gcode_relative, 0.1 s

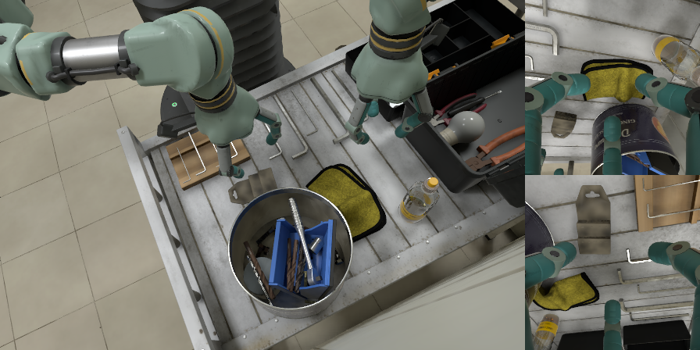R 542 -95 115, 2 10 -99, -76 65 5, 74, tips 0 -45 147, 39 22 147, -39 22 147. L 635 100 156, 13 -2 -99, 75 66 8, 48, tips 0 32 147, 27 -16 147, -27 -16 147. Base. Camera 858 -147 643, -43 9 -90, 44 89 -12

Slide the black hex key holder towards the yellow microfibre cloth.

T1 G91 G1 X0.0 Y0.0 Z0.0 A0.0 B0.0 C0.0 S74.0
T2 G91 G1 X3.4 Y-2.0 Z-0.7 A-0.3 B-0.1 C3.4 S47.6
